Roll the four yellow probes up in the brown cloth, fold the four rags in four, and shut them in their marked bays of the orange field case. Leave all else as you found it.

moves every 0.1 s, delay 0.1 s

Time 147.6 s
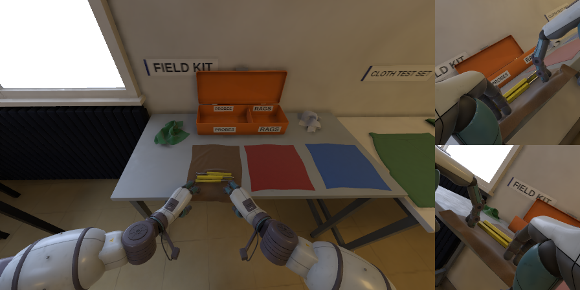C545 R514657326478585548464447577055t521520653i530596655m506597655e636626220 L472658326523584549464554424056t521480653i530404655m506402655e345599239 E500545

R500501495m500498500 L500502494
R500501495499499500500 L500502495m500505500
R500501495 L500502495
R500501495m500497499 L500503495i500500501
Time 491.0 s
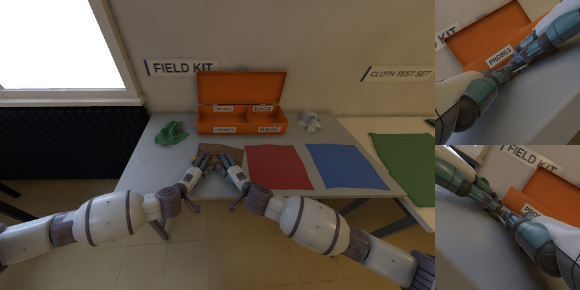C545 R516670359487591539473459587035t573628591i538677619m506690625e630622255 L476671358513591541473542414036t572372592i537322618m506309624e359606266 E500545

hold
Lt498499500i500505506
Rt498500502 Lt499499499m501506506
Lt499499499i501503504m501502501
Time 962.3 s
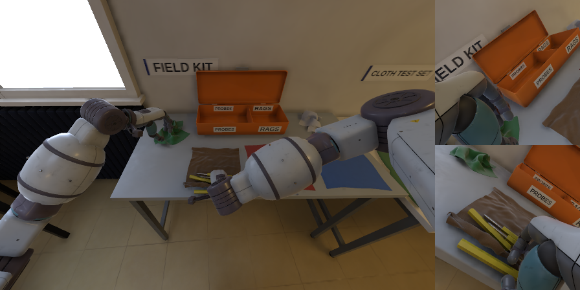C545 R498655333500600505500495600009t524537633i526580635m509554593e602554323 L442610378512597523459526412029t521467653i530417655m506417655e365616260 E500545

R500500500
Ri500499500
hold
Ri500499501
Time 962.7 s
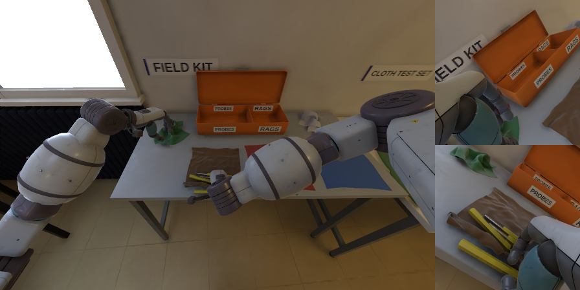C545 R498655333500600505500495600009t524537633i526579635m509554593e602555323 L442610378512597523459526412029t521467653i530417655m506417655e365616260 E500545

hold
Ri500499500
R499501500t500503500i500496500
Rt500504500i501494500
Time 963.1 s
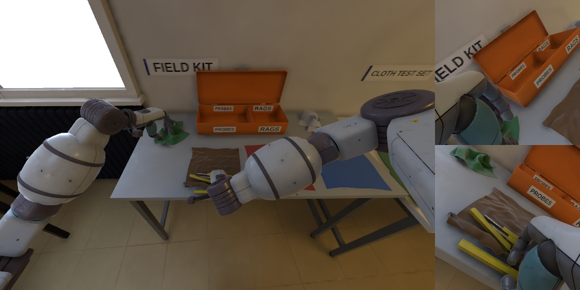C545 R498655333500600505500495600008t524538633i526579636m509554593e602554323 L442610378512597523459526412029t521467653i530417655m506417655e365616260 E500545

Rt500504500
R500500500t500503500i501494500
Rt500503500i500494500
Rt500500499i500497498
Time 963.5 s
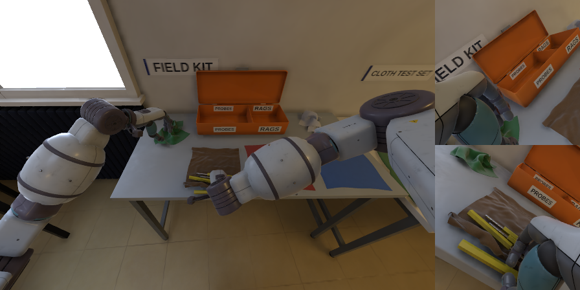C545 R498655333500600505500495600001t524541634i527572636m509554592e602555323 L442610378512597523459526412029t521467653i530417655m506417655e365616260 E500545

R500500500500500499500t501504498i501495497m500500497
Rt501505498i501495497m500499496
Rm500500496
Rt501505498i501495498m500500496
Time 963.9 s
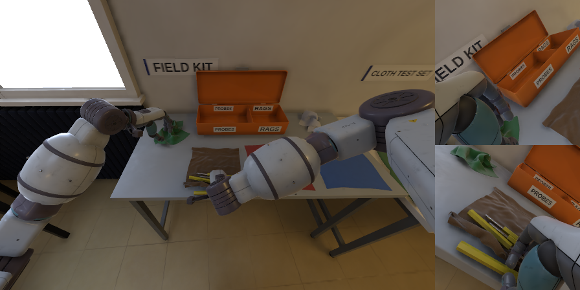C545 R498655333501600505500495600000t524541634i527571636m509554589e602555323 L442610378512597523459526412029t521467653i530417655m506417655e365616260 E500545

Rt501506498m500500496
Ri501494497m500500496
hold
Rm500500496
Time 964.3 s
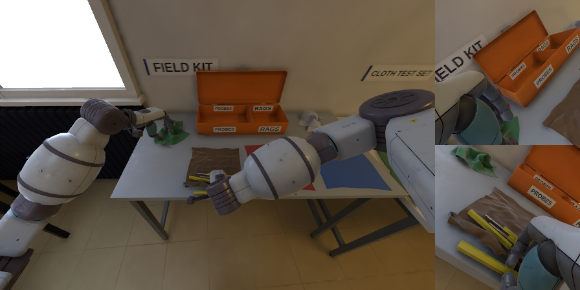C545 R498655333501600505500495600000t524542634i527571636m509554584e602555323 L442610378512597523459526412029t521467653i530417655m506417655e365616260 E500545

hold
Rm500501497
hold
Rm500501498
hold
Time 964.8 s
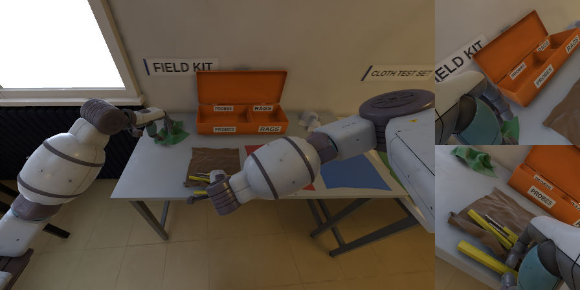C545 R498655333501600505500495600001t524542634i527571636m509555579e602555323 L442610378512597523459526412029t521467653i530417655m506417655e365616260 E500545

Rm500501499
Ri501495498m500500501
R500500499501500501500t500504499i500498499m500499506
R500499499t500500499i500504499m500500507
R500499498t500496500i499508499m500499510
R499499499501500500500t500495500i499508499m500500509
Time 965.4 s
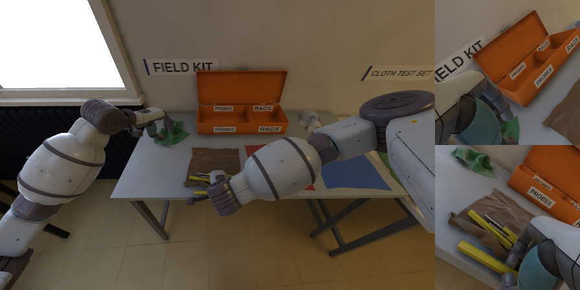C545 R498654333500600506500494600001t524542633i527572636m509555584e602555323 L442610378512597523459526412029t521467653i530417655m506417655e365616260 E500545

Ri499505500
R500500500i500501500
hold
hold
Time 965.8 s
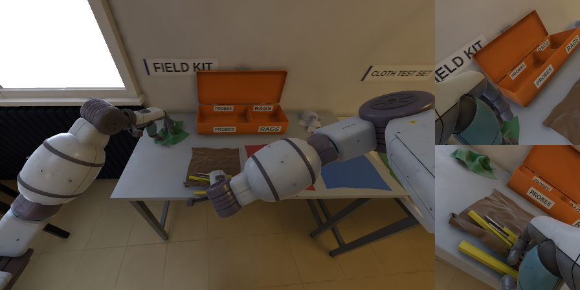C545 R498654333500600507500493600009t524537633i526579635m509555593e602555323 L442610378512597523459526412029t521467653i530417655m506417655e365616260 E500545

R497498500
R493496500
R490496500
R489498500
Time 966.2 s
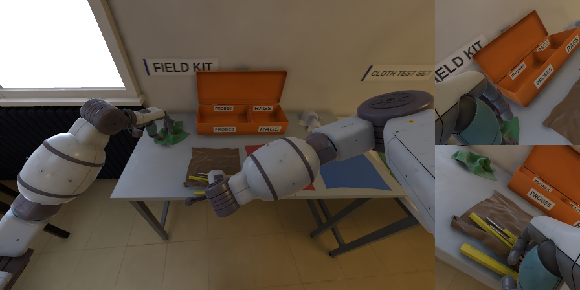C545 R496653333500600507500493600009t524537633i526579635m509555593e601555323 L441610378511597523459526412029t521467653i530417655m506417655e365616260 E500545

R489500500e487500505
R488500500
R491499500
hold
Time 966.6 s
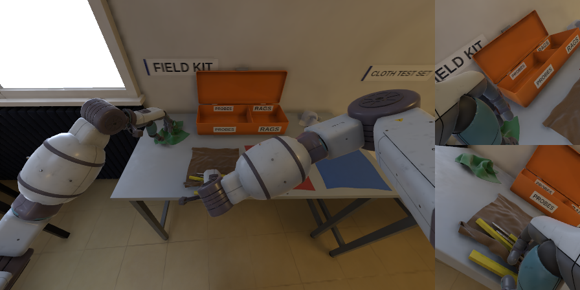C545 R492653333500600507500493600009t524537633i526579635m509555593e596556325 L442611378511597523459526412029t521467653i530417655m506417655e365616260 E500545

R499500500
hold
hold
hold
R500502500
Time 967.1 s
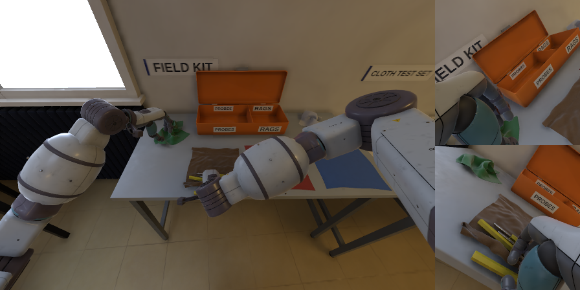C545 R491653333500600507500493600009t524537633i526579635m509555593e595556325 L442611378512597523459526412029t521467653i530417655m506417655e365616260 E500545

R500503500
R500503500
R500502500
R500503500
